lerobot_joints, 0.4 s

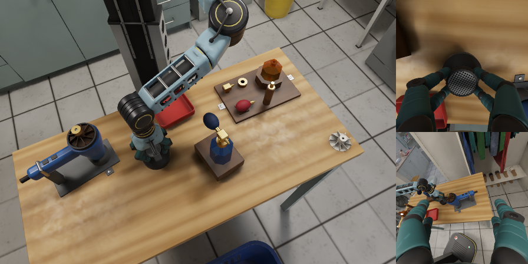R joints -6 61 42 132 100 -82 105, 415 -281 411, 58 56 -60, 44 -83 -34, 112, tips 19 -66 131, 19 66 131, -19 66 131, -19 -66 131. L joints 66 35 -87 83 -108 77 -10, 504 165 56, 0 0 -100, 51 -86 0, 37, tips 19 27 130, 19 -27 130, -19 -26 131, -19 26 131. Torso joints 821. Base. Camera 833 353 824, -46 -6 -89, -7 100 -4
{"right_j1.pos": -5.9, "right_j2.pos": 61.2, "right_j3.pos": 41.7, "right_j4.pos": 132.4, "right_j5.pos": 100.4, "right_j6.pos": -81.5, "right_j7.pos": 104.7, "right_grip.pos": 100, "right_thumb_x.pos": 18.6, "right_thumb_y.pos": -65.8, "right_thumb_z.pos": 131.2, "right_index_x.pos": 18.6, "right_index_y.pos": 65.7, "right_index_z.pos": 131.2, "right_middle_x.pos": -18.6, "right_middle_y.pos": 65.7, "right_middle_z.pos": 131.2, "right_ring_x.pos": -18.6, "right_ring_y.pos": -65.7, "right_ring_z.pos": 131.2, "left_j1.pos": 66.4, "left_j2.pos": 35.3, "left_j3.pos": -87.2, "left_j4.pos": 83.1, "left_j5.pos": -108.1, "left_j6.pos": 77.1, "left_j7.pos": -9.9, "left_grip.pos": 33, "left_thumb_x.pos": 18.8, "left_thumb_y.pos": 26.7, "left_thumb_z.pos": 130.3, "left_index_x.pos": 18.6, "left_index_y.pos": -26.7, "left_index_z.pos": 130.3, "left_middle_x.pos": -18.6, "left_middle_y.pos": -26.4, "left_middle_z.pos": 130.8, "left_ring_x.pos": -18.6, "left_ring_y.pos": 26.3, "left_ring_z.pos": 130.6, "t1.pos": 821.3, "forward.pos": 0.0, "left.pos": 0.0, "turn_left.pos": 0.0}

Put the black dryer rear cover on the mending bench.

{"right_j1.pos": -5.9, "right_j2.pos": 61.2, "right_j3.pos": 41.8, "right_j4.pos": 132.4, "right_j5.pos": 100.4, "right_j6.pos": -81.6, "right_j7.pos": 104.7, "right_grip.pos": 100, "right_thumb_x.pos": 18.6, "right_thumb_y.pos": -65.8, "right_thumb_z.pos": 131.2, "right_index_x.pos": 18.6, "right_index_y.pos": 65.7, "right_index_z.pos": 131.2, "right_middle_x.pos": -18.6, "right_middle_y.pos": 65.7, "right_middle_z.pos": 131.2, "right_ring_x.pos": -18.6, "right_ring_y.pos": -65.7, "right_ring_z.pos": 131.2, "left_j1.pos": 66.4, "left_j2.pos": 35.3, "left_j3.pos": -87.2, "left_j4.pos": 83.2, "left_j5.pos": -108.1, "left_j6.pos": 77.1, "left_j7.pos": -9.8, "left_grip.pos": 43, "left_thumb_x.pos": 18.9, "left_thumb_y.pos": 33.3, "left_thumb_z.pos": 130.3, "left_index_x.pos": 18.6, "left_index_y.pos": -33.1, "left_index_z.pos": 130.4, "left_middle_x.pos": -18.6, "left_middle_y.pos": -33.2, "left_middle_z.pos": 130.9, "left_ring_x.pos": -18.6, "left_ring_y.pos": 33.1, "left_ring_z.pos": 130.6, "t1.pos": 821.3, "forward.pos": 0.0, "left.pos": 0.1, "turn_left.pos": 0.0}
